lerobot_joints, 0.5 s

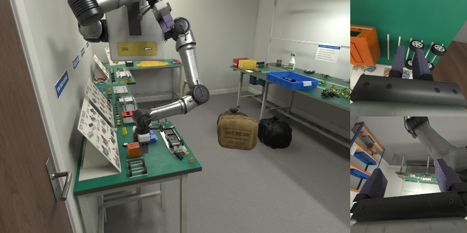R joints 103 -10 -64 122 89 -92 32, 207 166 647, 16 43 -89, -95 -16 -25, 94. L joints 28 17 -69 90 33 -86 -12, 378 31 83, -1 0 -100, 97 25 -1, 19. Torso joints 566. Base. Camera 1332 155 674, -92 3 -40, 4 100 -1
{"right_j1.pos": 102.6, "right_j2.pos": -10.0, "right_j3.pos": -64.1, "right_j4.pos": 122.1, "right_j5.pos": 88.6, "right_j6.pos": -91.6, "right_j7.pos": 31.7, "right_grip.pos": 100, "left_j1.pos": 27.8, "left_j2.pos": 16.7, "left_j3.pos": -68.9, "left_j4.pos": 89.9, "left_j5.pos": 32.6, "left_j6.pos": -86.1, "left_j7.pos": -11.8, "left_grip.pos": 20, "t1.pos": 566.5, "forward.pos": 0.0, "left.pos": 0.0, "turn_left.pos": 0.0}

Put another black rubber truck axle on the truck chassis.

{"right_j1.pos": 102.6, "right_j2.pos": -10.0, "right_j3.pos": -64.1, "right_j4.pos": 122.1, "right_j5.pos": 88.6, "right_j6.pos": -91.6, "right_j7.pos": 31.7, "right_grip.pos": 100, "left_j1.pos": 30.8, "left_j2.pos": 9.0, "left_j3.pos": -69.1, "left_j4.pos": 77.8, "left_j5.pos": 32.1, "left_j6.pos": -82.9, "left_j7.pos": -14.3, "left_grip.pos": 20, "t1.pos": 566.5, "forward.pos": -0.2, "left.pos": -0.1, "turn_left.pos": 0.0}
